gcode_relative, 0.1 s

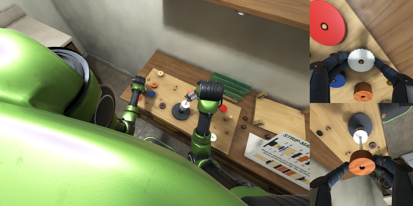R 466 -1 324, 11 30 -95, -94 34 0, 47, tips 0 -32 145, 12 32 147, -12 31 146. L 487 382 30, 6 -6 -100, 71 70 0, 53, tips 0 36 146, 12 -35 147, -12 -35 147. Base. Camera 85 31 911, 35 20 -91, 50 -87 0

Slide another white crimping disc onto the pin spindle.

T1 G91 G1 X-0.1 Y-0.1 Z-17.1 A0.0 B0.0 C0.0 S32.3
T2 G91 G1 X0.0 Y0.0 Z0.0 A0.0 B0.0 C0.0 S38.0
